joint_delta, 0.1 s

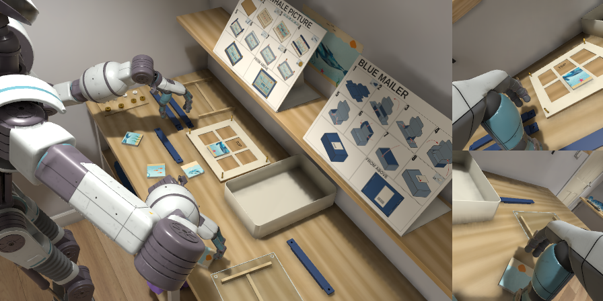R joints 87 69 -121 130 24 -87 136, 436 -383 62, 1 -1 -100, 57 -82 2, 83, tips 21 6 154, 34 110 155, 9 110 154. L joints 25 31 -21 120 17 -85 32, 615 209 137, 1 -1 -100, -100 -2 -1, 82, tips 22 -6 153, 33 -109 155, 9 -109 154. Torso joints 548. Base. Camera -12 -1177 1342, 39 62 -68, 87 -50 5

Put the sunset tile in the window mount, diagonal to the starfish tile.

R499497501497507496500497t500503500i500499500m500498500 L500500500499501498499499t500500500i500500500m500500500 B500500500
